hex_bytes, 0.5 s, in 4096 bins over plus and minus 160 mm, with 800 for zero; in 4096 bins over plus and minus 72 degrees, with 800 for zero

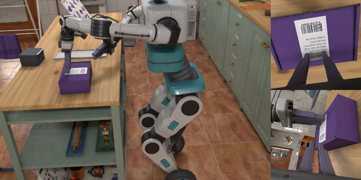R -251 646 1523, -49 17 -86, -2 98 20, 12. L -386 674 1425, -14 99 -1, 8 0 -100, 36. Base. Camera 762, -2 50 87, 100 4 0

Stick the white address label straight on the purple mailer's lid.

7FB803807800800800E7F96A80170B800800800B7F800800800
